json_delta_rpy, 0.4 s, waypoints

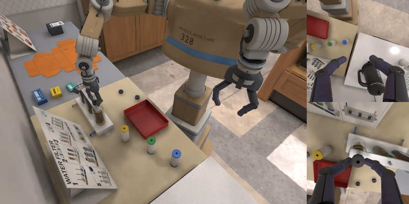R 479 -329 196, 0 0 -100, -13 -99 0, 25, tips 0 -21 146, 0 21 146. L 406 237 463, 0 0 -100, -1 100 0, 54, tips 0 35 146, 0 -35 147. Base. Camera 871 255 888, -58 -37 -72, -56 82 4

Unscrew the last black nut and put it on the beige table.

{"right": {"position": {"x": -2.2, "y": 4.6, "z": 7.8}, "rotation": {"roll": 0.0, "pitch": 0.1, "yaw": 0.2}, "grip": 0.08, "thumb": {"thumb_x": 0.0, "thumb_y": 15.1, "thumb_z": -5.8}, "index": {"index_x": 0.0, "index_y": -22.6, "index_z": -8.7}}, "left": {"position": {"x": 0.0, "y": -0.1, "z": 0.0}, "thumb": {"thumb_x": 0.0, "thumb_y": 0.2, "thumb_z": 0.0}, "index": {"index_x": 0.0, "index_y": 0.1, "index_z": 0.1}}}
